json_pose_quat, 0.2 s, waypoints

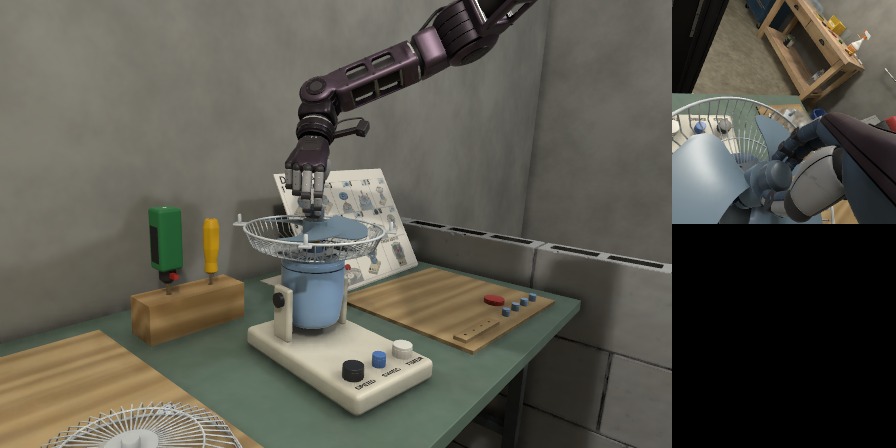R 443 -190 243, 0 0 -100, -33 95 0, 25, tips 13 20 104, 20 58 106, 5 57 106, -8 33 55, -18 33 50. Base. Camera 92 446 363, 43 -88 -20, -89 -45 4
{"arm": {"position": [0.443, -0.190, 0.243], "rotation": [0.002, 0.165, -0.986, -0.002], "gripper": 0.025, "thumb": [0.013, 0.020, 0.104], "index": [0.020, 0.058, 0.106], "middle": [0.005, 0.057, 0.106], "ring": [-0.008, 0.033, 0.055], "little": [-0.018, 0.033, 0.050]}, "base": [0.000, 0.000, 0.000]}

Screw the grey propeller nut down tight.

{"arm": {"position": [0.443, -0.190, 0.242], "rotation": [0.002, 0.045, -0.999, -0.001], "gripper": 0.008, "thumb": [0.014, 0.037, 0.099], "index": [0.019, 0.049, 0.103], "middle": [0.005, 0.046, 0.102], "ring": [-0.008, 0.033, 0.053], "little": [-0.018, 0.033, 0.049]}}
